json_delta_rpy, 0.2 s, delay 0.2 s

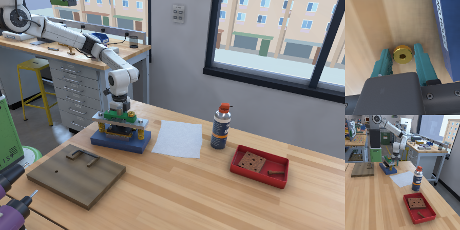R 690 153 16, -1 0 -100, -5 -100 0, 38. Base. Camera 1278 -690 667, -31 80 -51, 92 38 4

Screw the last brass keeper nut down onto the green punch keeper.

{"arm": {"position": {"x": 0.1, "y": 0.3, "z": -0.4}, "grip": 0.20}}
